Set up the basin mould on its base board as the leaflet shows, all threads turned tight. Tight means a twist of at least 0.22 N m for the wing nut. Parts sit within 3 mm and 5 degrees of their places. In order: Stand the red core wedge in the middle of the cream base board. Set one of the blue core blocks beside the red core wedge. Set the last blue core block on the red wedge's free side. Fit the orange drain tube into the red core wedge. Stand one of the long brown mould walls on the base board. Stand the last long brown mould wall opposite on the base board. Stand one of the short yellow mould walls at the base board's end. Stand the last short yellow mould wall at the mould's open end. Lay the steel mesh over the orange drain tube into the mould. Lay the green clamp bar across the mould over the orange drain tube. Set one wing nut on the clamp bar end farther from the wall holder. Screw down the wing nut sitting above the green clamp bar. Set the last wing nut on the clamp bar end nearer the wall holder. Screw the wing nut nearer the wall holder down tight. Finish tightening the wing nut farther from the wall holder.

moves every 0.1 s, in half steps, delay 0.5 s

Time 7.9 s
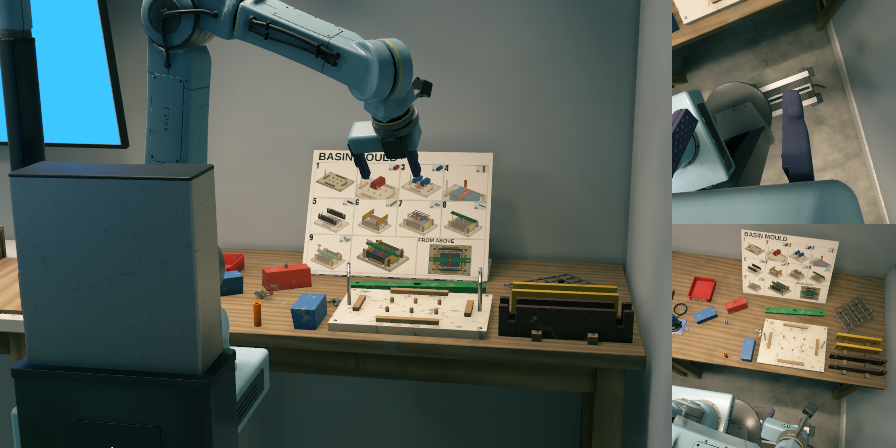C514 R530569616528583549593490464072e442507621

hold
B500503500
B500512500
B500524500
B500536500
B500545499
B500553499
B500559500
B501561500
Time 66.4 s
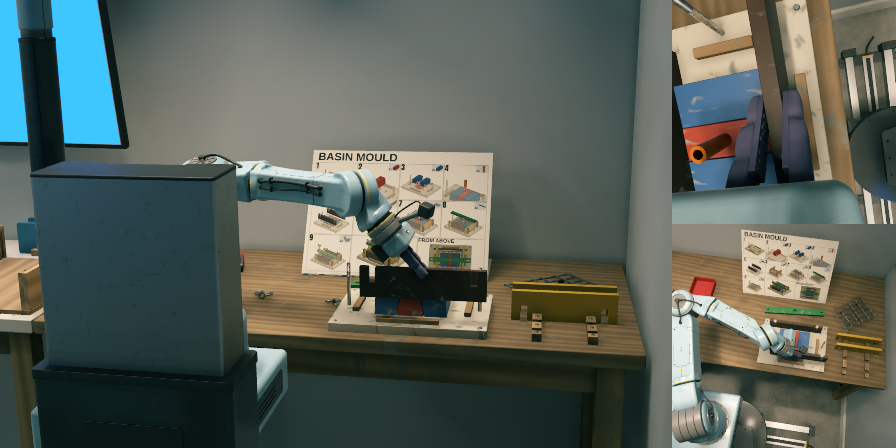C514 R536632681564576486479500402011e428595722

R500502500500500496500
R500506500499500491500
R500512500
R501516498
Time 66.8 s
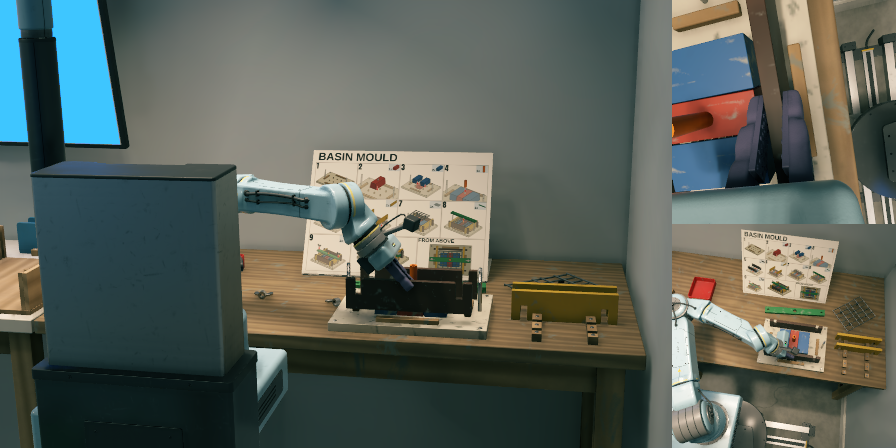C514 R533636682564576486479500402011e427598722

R500512496501502498500
R498506495
R499504497500500500500
R500506500
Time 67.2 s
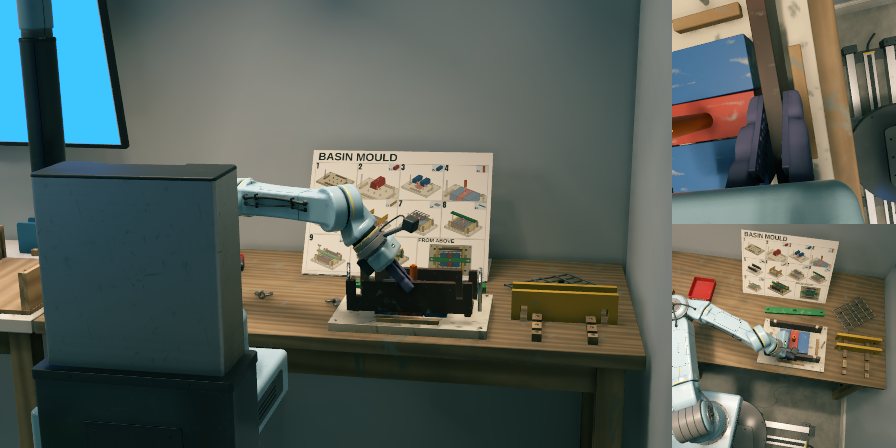C514 R533637682566573486479500402011e425602722

hold
hold
hold
R500502500501500498510
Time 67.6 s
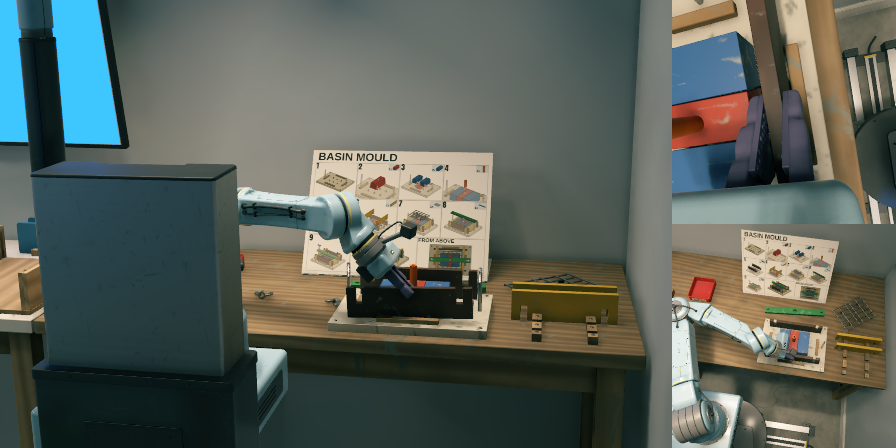C514 R533640681567573485478501402011e425604723

hold
hold
hold
R501488498
R500466496499500502500
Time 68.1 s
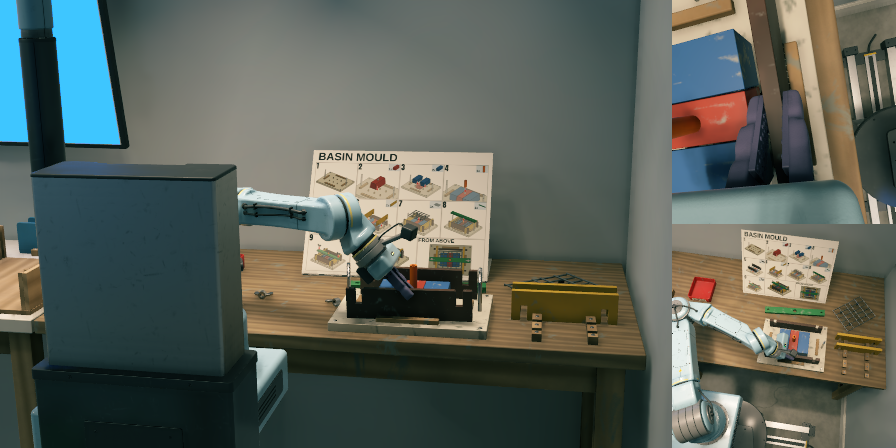C514 R533640681566574486478501402011e425604723

R500446496
R501434498
R521440502
R552454504
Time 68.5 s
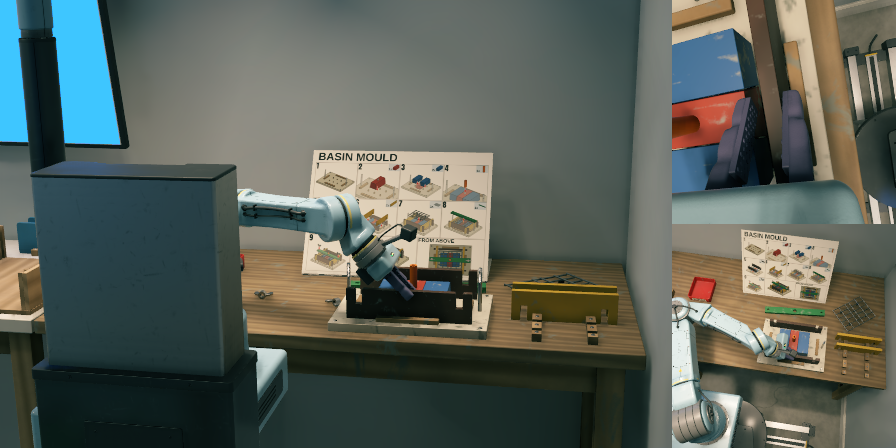C514 R533641681567573486478501402021e425604723

R579476507
R590492507e591500505
R596502508499498502500e596508503
R598506508
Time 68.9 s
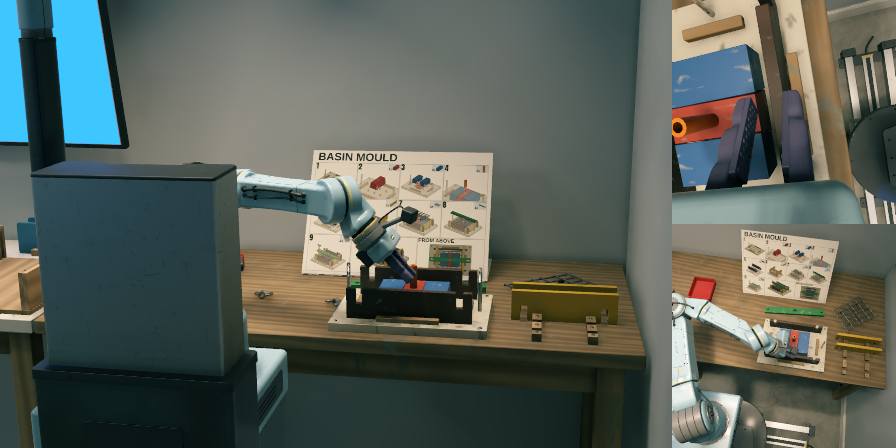C514 R533628680566574486478501402021e427591721

R598506508500500500525
R598506510500500500500
R599508511
R596510509
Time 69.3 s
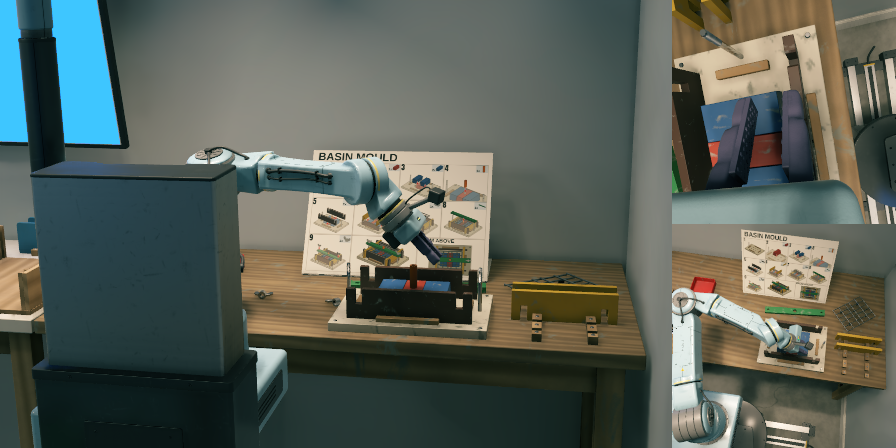C514 R551624682566574486478500402021e446589722

R588518508500498500500
R575534507e568534483
R552534504e548534488
R523520503e519518495
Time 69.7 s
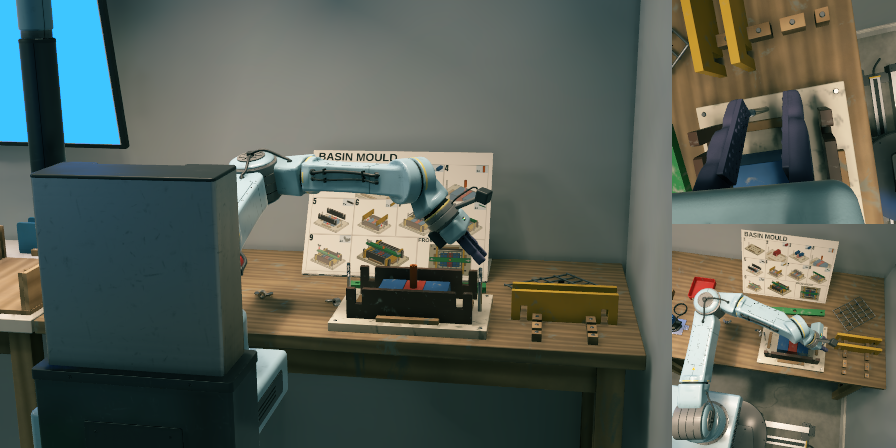C514 R572625684565575485478500402040e466591720

Re503502499
hold
hold
R541514506500500500478
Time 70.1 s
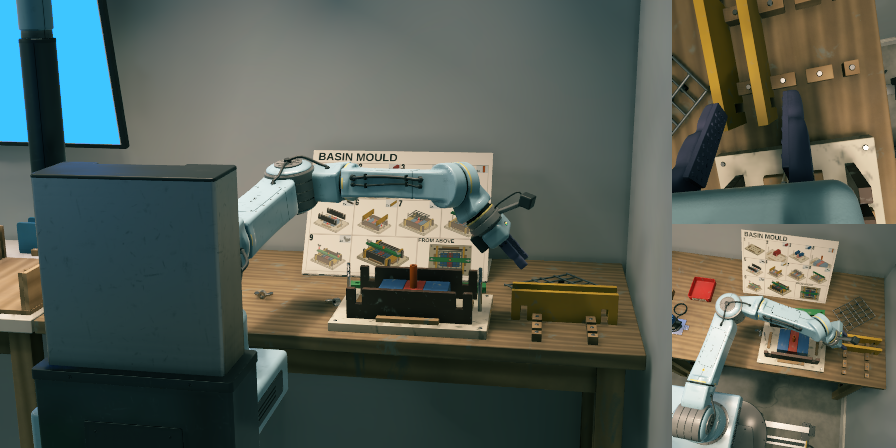C514 R590631685564575486479499402046e480597716

R582532510
R586548507e577546467
R560548507
R532546507
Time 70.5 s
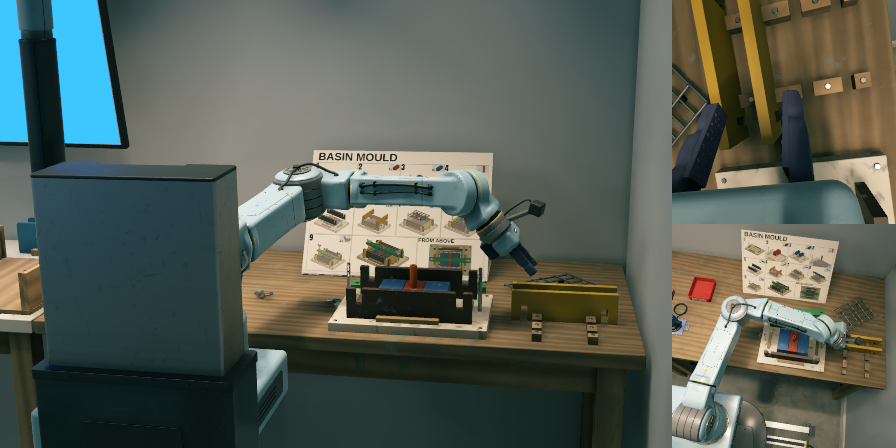C514 R592632686565575486479500402046e481597716

R513540505
R500522504
hold
hold
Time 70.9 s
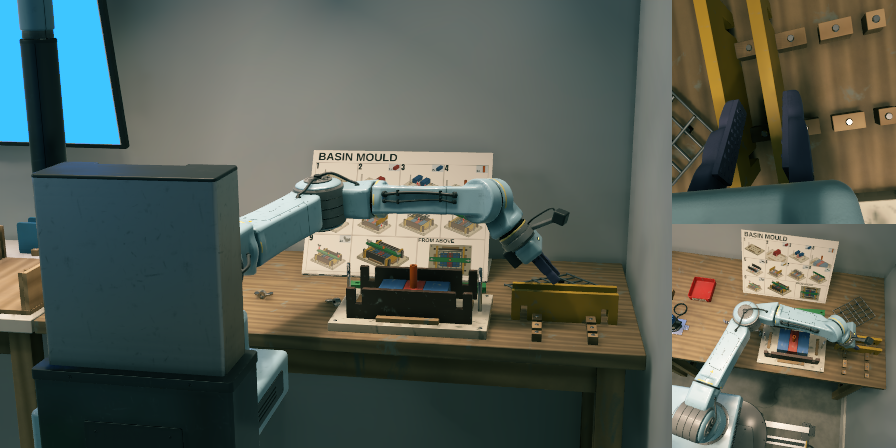C514 R606639687564575486479500402024e494605710

R500500500
R500500500502500501476
hold
R500500500500500500500
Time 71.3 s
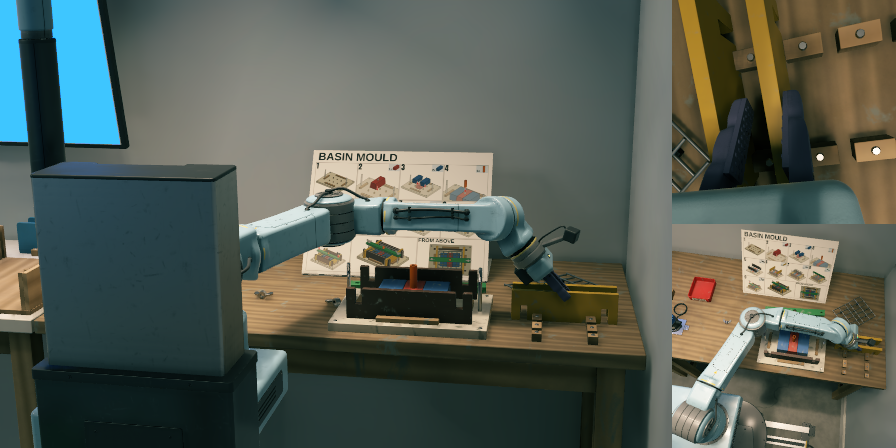C514 R609646688565575486479500402024e495609710

hold
hold
hold
R500494500
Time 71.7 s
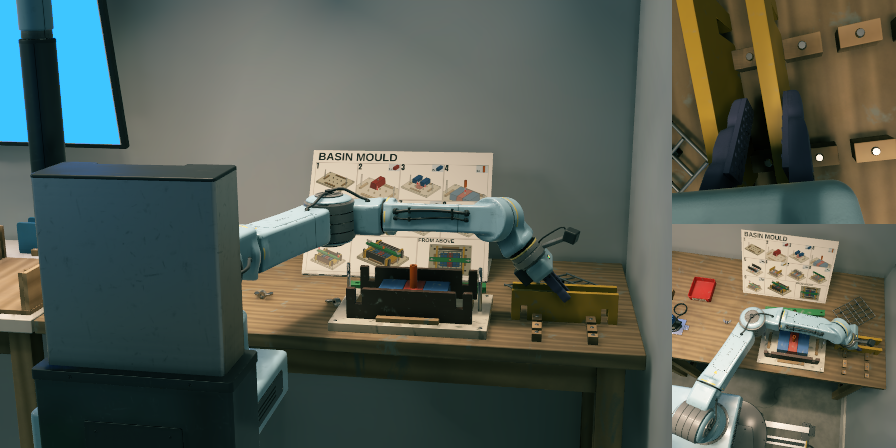C514 R608646688565575487479501402020e495608710

R500466500
R500432500
R500416500498500499500e499452497
R497414501e502454496
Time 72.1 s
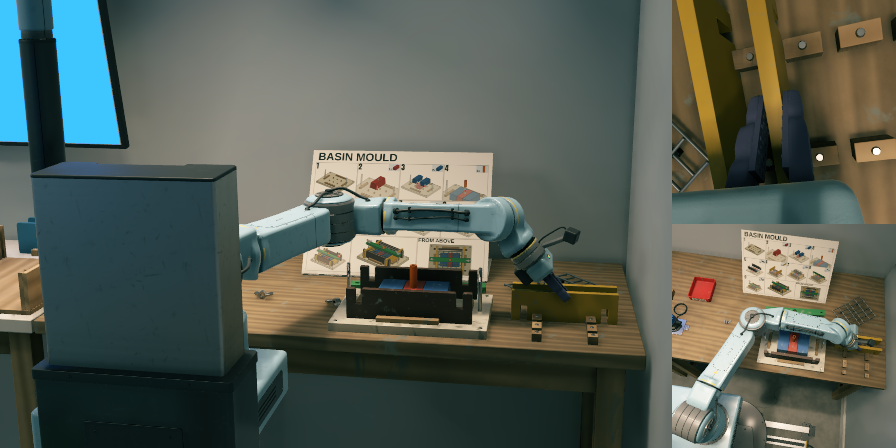C514 R608646688565575486479500402011e495608710

R490418502500496500500e492450499
R479422504500488500500
R458432508500478500500
R440448514500470500500
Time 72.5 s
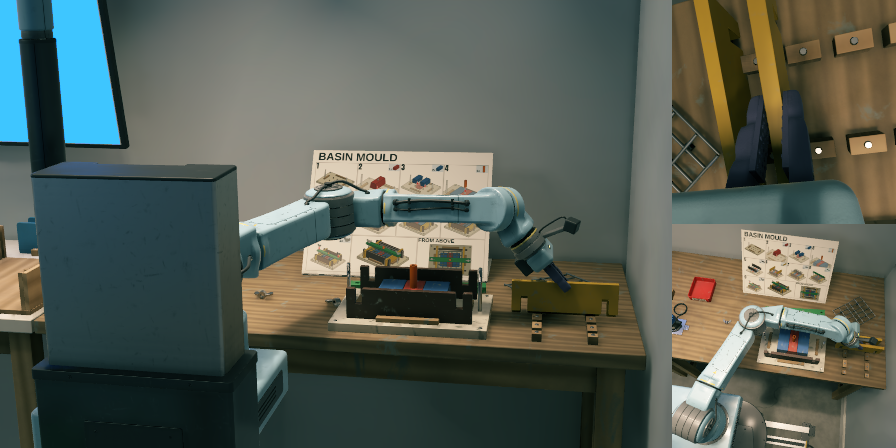C514 R609636688565575486479500402011e495601709

R430470518500466500500
R425486519500464500500e433440511
R423494518500464500500e434446507
R427496515500464500500e444448500
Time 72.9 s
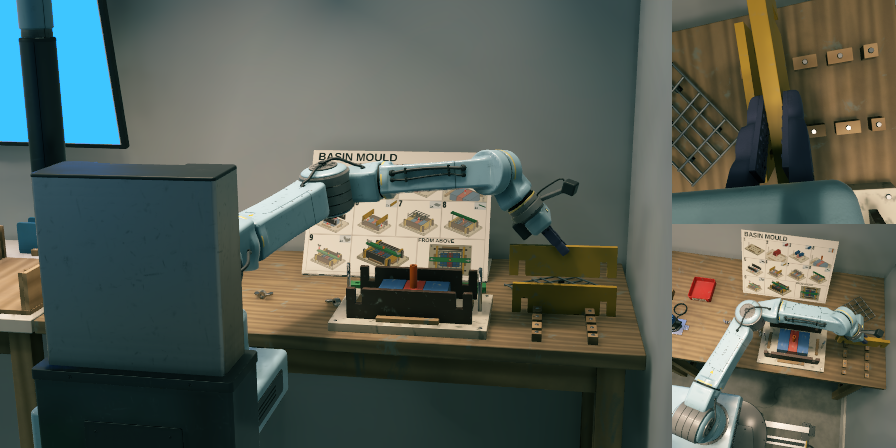C514 R605619689566575490486500401011e491588710

R424498516499462502500
R423498518499464502500
R425498519500464500500
R423498518500462500500
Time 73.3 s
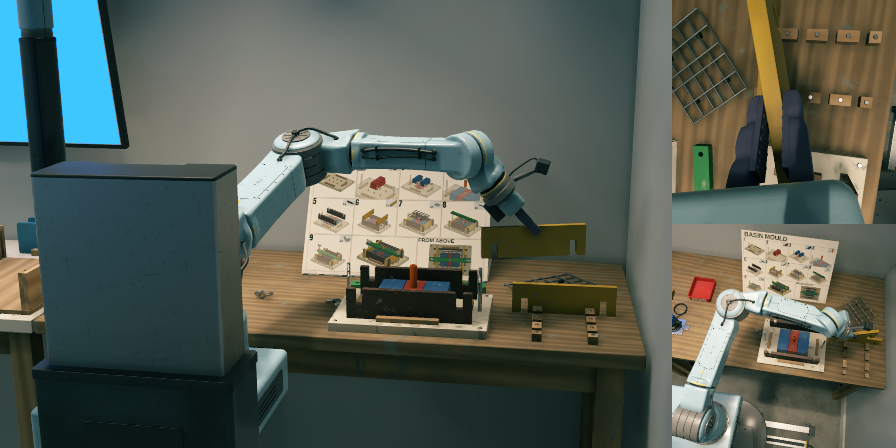C514 R590613693566574508511500401011e476574712

R425496514499464502500
R425496514499464502500e460450477
R424496516500464500500
R423496518500464500500
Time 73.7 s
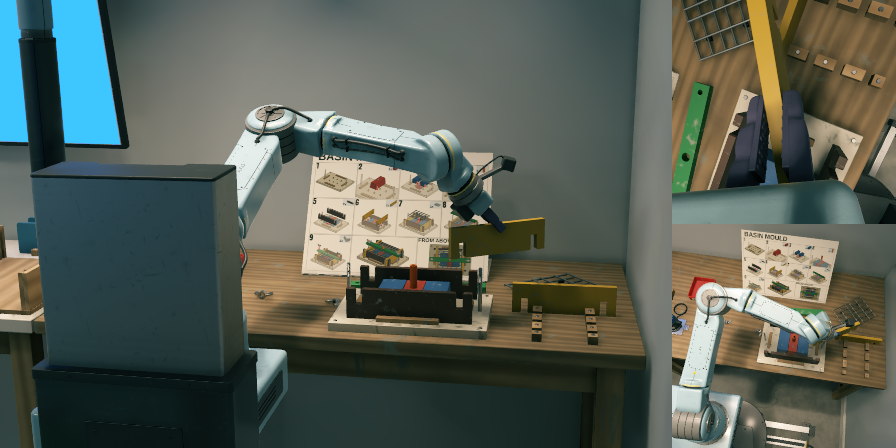C514 R573612697562575525538500408011e464562710

R422496515500462500500
R425498514499462502500
R425496514499464502500
R422496515500464500500
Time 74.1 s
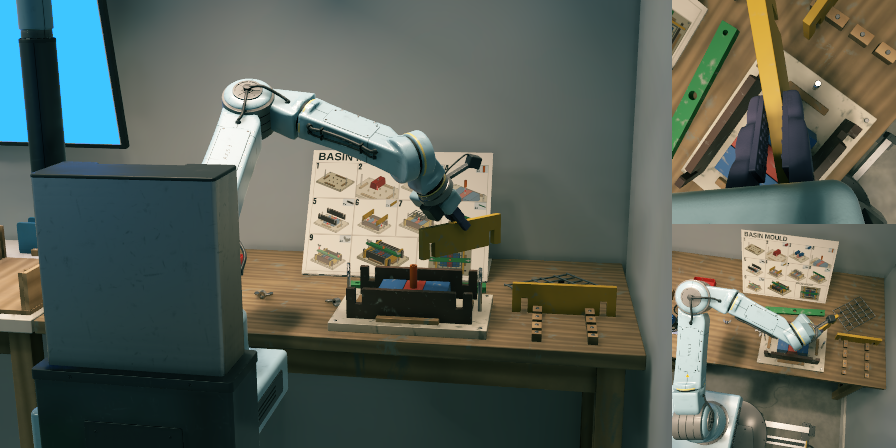C514 R556611700552575541562499422011e455550705

R422500515500464500500e472462463
R422504515499464502500e476466464
R425518514499464502500e486474470
R433534511500468500500
